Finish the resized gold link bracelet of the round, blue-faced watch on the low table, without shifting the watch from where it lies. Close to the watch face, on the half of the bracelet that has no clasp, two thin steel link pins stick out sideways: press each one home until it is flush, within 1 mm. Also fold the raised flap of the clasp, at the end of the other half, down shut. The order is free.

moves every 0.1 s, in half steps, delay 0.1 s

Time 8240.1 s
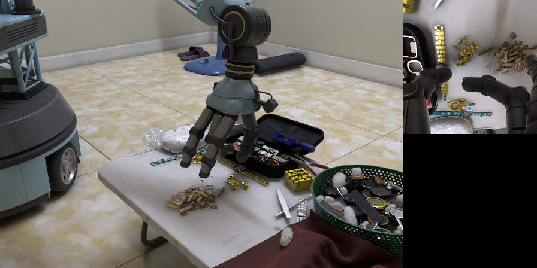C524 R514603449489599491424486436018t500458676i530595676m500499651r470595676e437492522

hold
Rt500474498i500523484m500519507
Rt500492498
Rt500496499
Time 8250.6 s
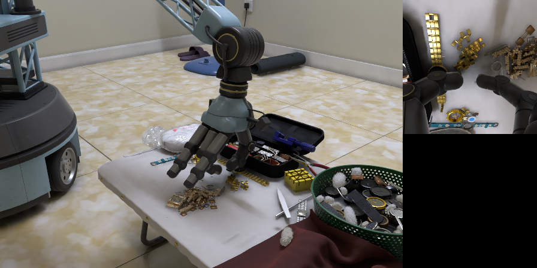C524 R511614452489599491424486436019t500478658i530624657m500520660r470622660e437495524

hold
hold
R502500502
hold
hold
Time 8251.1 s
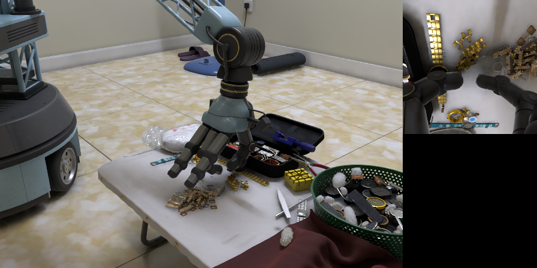C524 R512614452489599491424486436019t500478658i530624657m500520660r470622660e438496524

R500498502
hold
R502498502
hold
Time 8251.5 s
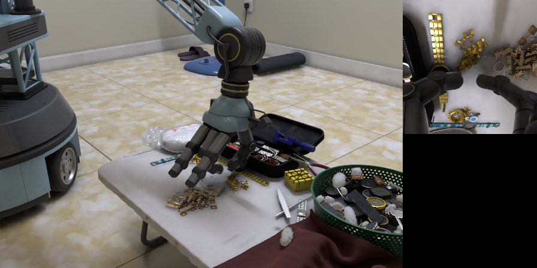C524 R512614452489599491424486436019t500478658i530624657m500520660r470622660e438496524

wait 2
R500500502
R502500502
hold
R502500502
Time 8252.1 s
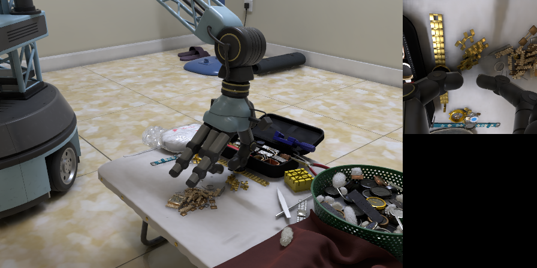C524 R512614452489599491424486436018t500478658i530624657m500520660r470622660e438496524

R503500504
R505500505
R505500505
R505500505
R505500507
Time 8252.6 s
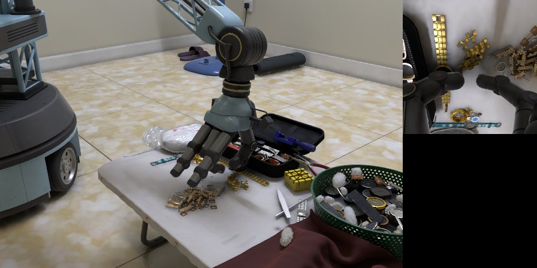C524 R513614453490599491424486436017t500480657i530624657m500520660r470622660e438496524

R507500507t500498501
R508500509t500497501
R510500508
R512500510
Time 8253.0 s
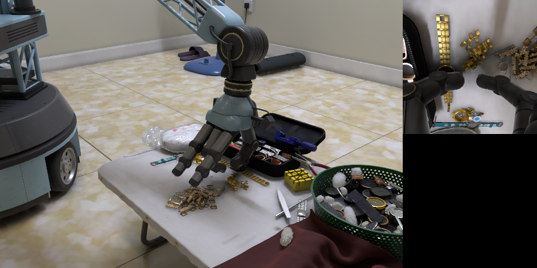C524 R514614454490599492424487436017t500479658i530624657m500520660r470622660e438497524

R512500508t500497501
R510500508
R510500510t500497501
R510500510
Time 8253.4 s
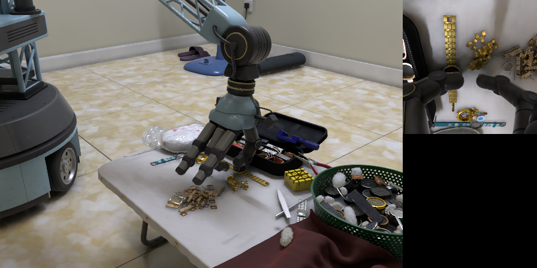C524 R516614455490599491424487436017t500479658i530624657m500520660r470622660e438498524

R512500510
R510500510t500497501
R510500510
R510500510t500497501
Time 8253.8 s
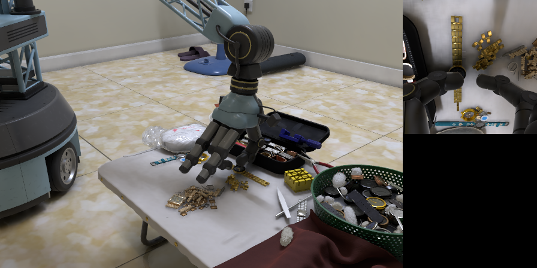C524 R518614457490599491424487436018t500478658i530624657m500520660r470622660e438499524

R510502510
R510502510t500497501
R510502510
R510502508
